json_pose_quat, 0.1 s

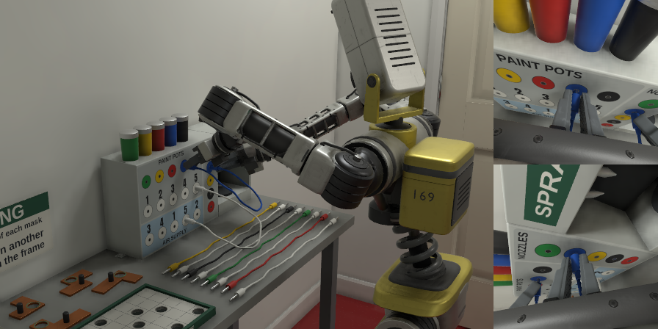R 594 -127 176, 81 48 -34, 0 -58 -81, 13. L 594 1 217, 82 2 -57, 1 -100 -2, 13. Base. Camera -439 1338 756, 51 -80 -31, -84 -54 0
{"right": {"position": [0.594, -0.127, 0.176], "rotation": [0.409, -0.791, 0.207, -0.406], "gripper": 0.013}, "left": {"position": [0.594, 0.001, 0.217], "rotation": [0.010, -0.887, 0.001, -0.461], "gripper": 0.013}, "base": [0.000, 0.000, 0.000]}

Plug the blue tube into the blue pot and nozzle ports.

{"right": {"position": [0.598, -0.130, 0.176], "rotation": [0.406, -0.788, 0.211, -0.411], "gripper": 0.000}, "left": {"position": [0.600, 0.003, 0.218], "rotation": [0.011, -0.885, -0.001, -0.466], "gripper": 0.000}, "base": [0.001, 0.000, 0.000]}
